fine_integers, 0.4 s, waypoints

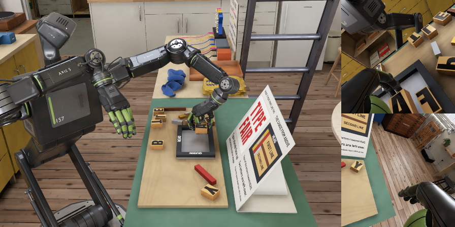R 426 29 264, 0 0 -100, 100 0 0, 96, tips 15 -12 123, 21 106 124, 4 106 125, -13 107 122, -28 104 102. L 379 439 74, -1 -1 -100, 68 73 -2, 45, tips 15 -16 124, 23 -76 125, 6 -76 125, -10 -42 56, -22 -42 51. Base. Camera 1284 -479 828, -68 56 -47, 65 76 -3
42579,2947,26357,-22214,-22211,41,9600,1495,-1204,12306,2111,10565,12424,395,10633,12532,-1254,10668,12163,-2815,10435,10223,37908,43874,7382,-11494,-29204,246,4490,1543,-1630,12435,2349,-7619,12514,601,-7621,12513,-1002,-4211,5594,-2192,-4198,5061,0,0,0

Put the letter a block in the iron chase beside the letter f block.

42537,2907,26378,-22207,-22219,9,9600,1492,-1201,12307,2112,10562,12425,393,10631,12533,-1256,10666,12164,-2816,10434,10224,37818,43883,7076,-11582,-29408,-568,2993,1543,-3430,12135,2261,-6697,12360,588,-6726,12312,-1002,-4311,5594,-2155,-4200,5047,45,49,-1
